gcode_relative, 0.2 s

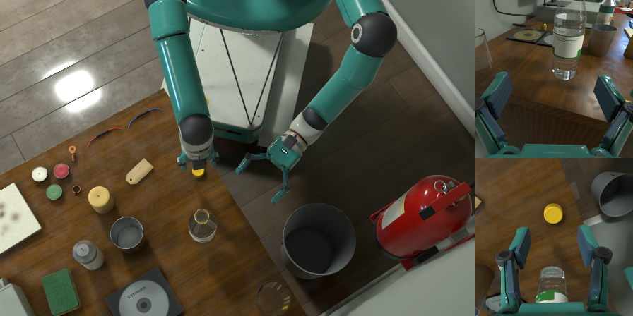R 615 22 78, 0 0 -100, -37 93 0, 58. L 651 168 101, 88 -46 -9, -47 -88 0, 96. Camera 1059 163 1531, -31 -3 -95, -23 97 4

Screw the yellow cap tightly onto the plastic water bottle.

T1 G91 G1 X0.0 Y-0.6 Z-14.9 A0.0 B0.0 C-0.5 S58.0
